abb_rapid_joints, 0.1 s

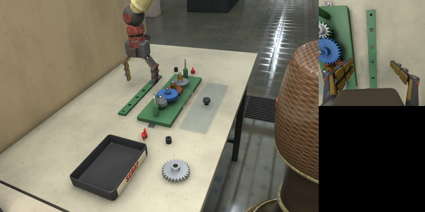R joints -7 51 22 65 0 41 -95, 745 85 68, 1 0 -100, 98 19 1, 115. Torso joints 351. Base. Camera 83 808 571, 52 -65 -55, -81 -58 -8
MoveAbsJ [-6.6,51.0,21.9,64.7,0.2,41.4,-94.6], vmax, fine, tool0;
g_MoveTo 115.5;
Set_torso [350.9];
Set_base [0.0,0.0,0.0];

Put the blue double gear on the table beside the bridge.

MoveAbsJ [-7.2,43.1,23.3,71.1,-0.1,41.8,-95.6], vmax, fine, tool0;
Set_base [0.2,0.0,0.0];
